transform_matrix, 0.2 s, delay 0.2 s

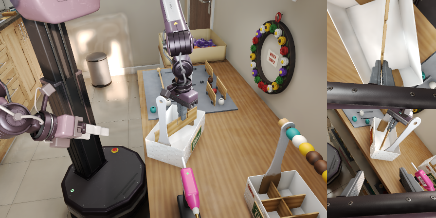R 438 -297 239, 25 74 -63, 89 9 46, 74. L 532 32 114, 0 1 -100, -96 27 1, 3. Base. Camera 874 -604 656, -46 68 -57, 85 53 -5
right matrix: -0.395 0.885 0.246 0.438 0.667 0.092 0.739 -0.297 0.632 0.456 -0.627 0.239; gripper: 0.074
left matrix: -0.271 -0.963 -0.003 0.532 -0.963 0.271 0.012 0.032 -0.011 0.006 -1.000 0.114; gripper: 0.003
base: 0.000 0.000 0.000

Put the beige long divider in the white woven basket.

right matrix: -0.395 0.886 0.245 0.438 0.667 0.092 0.739 -0.297 0.632 0.455 -0.627 0.239
left matrix: -0.029 -1.000 0.002 0.525 -0.999 0.029 0.013 0.033 -0.013 -0.001 -1.000 0.073; gripper: 0.000
